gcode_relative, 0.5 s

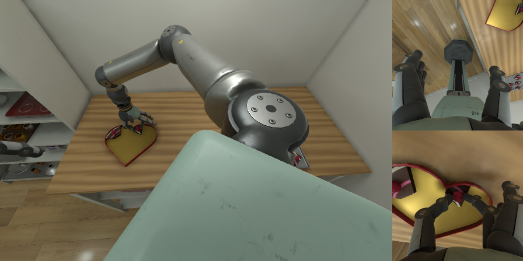R 595 -319 833, -1 -1 -100, -55 -84 1, 19, tips 0 -18 145, 23 87 140, 0 18 147, -23 90 139. L 408 48 1225, 0 0 -100, 0 -100 0, 126, tips 0 76 145, 23 -74 147, 0 -74 147, -23 -74 147. Base. Head -60 54. Camera 91 -64 1466, 29 -50 -81, -87 -50 0

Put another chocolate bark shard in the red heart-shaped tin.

T1 G91 G1 X-2.3 Y-0.7 Z16.6 A0.1 B-0.2 C-0.7 S23.0
T1 M100 (thumb) 0.0 -2.5 0.0
T1 M100 (index) 0.0 4.6 -2.7
T1 M100 (ring) 0.0 1.1 -1.6
